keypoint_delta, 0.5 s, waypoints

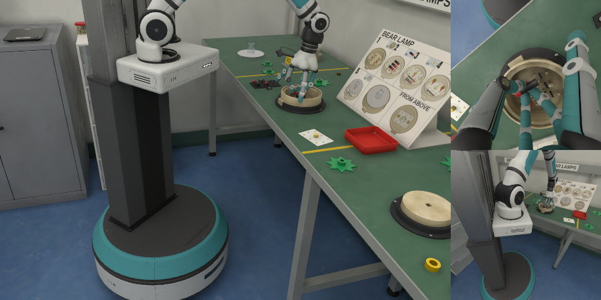R 274 528 1339, -18 98 -5, 93 19 31, 10, tips 0 -13 145, 100 -32 140, 9 10 146, -8 10 146, -88 -29 145. Base. Camera 1387, 1 51 86, 100 -2 0

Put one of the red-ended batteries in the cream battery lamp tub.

R503532503510502503491498496t498523484i500500500m502489495r501482491l500500500 B500500500
